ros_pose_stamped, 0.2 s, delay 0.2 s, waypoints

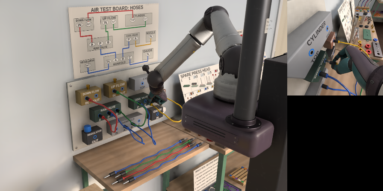R 615 -143 1050, 58 11 -80, -1 -99 -14, 0, tips 13 36 124, 16 58 125, 7 44 65, -9 41 57, -21 40 52. Base. Camera -405 790 1604, 71 -61 -35, -66 -76 0
pose: {position: {x: 0.6152, y: -0.1434, z: 1.0495}, orientation: {x: -0.950, y: 0.025, z: -0.305, w: 0.066}}
gripper: {position: 0.0000}
thumb: {thumb_x: 0.0133, thumb_y: 0.0364, thumb_z: 0.1238}
index: {index_x: 0.0158, index_y: 0.0581, index_z: 0.1255}
middle: {middle_x: 0.0066, middle_y: 0.0437, middle_z: 0.0648}
ring: {ring_x: -0.0094, ring_y: 0.0413, ring_z: 0.0569}
little: {little_x: -0.0210, little_y: 0.0398, little_z: 0.0521}
base: {forward: 0.0000, left: 0.0000, turn_left: 0.000}

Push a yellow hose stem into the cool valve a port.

pose: {position: {x: 0.6366, y: -0.1412, z: 1.0525}, orientation: {x: -0.949, y: 0.026, z: -0.308, w: 0.066}}
thumb: {thumb_x: 0.0198, thumb_y: 0.0712, thumb_z: 0.1059}
index: {index_x: 0.0230, index_y: 0.0221, index_z: 0.1044}
middle: {middle_x: 0.0066, middle_y: 0.0441, middle_z: 0.0637}
ring: {ring_x: -0.0105, ring_y: 0.0422, ring_z: 0.0561}
little: {little_x: -0.0210, little_y: 0.0408, little_z: 0.0512}
base: {forward: -0.0002, left: 0.0000, turn_left: 0.000}
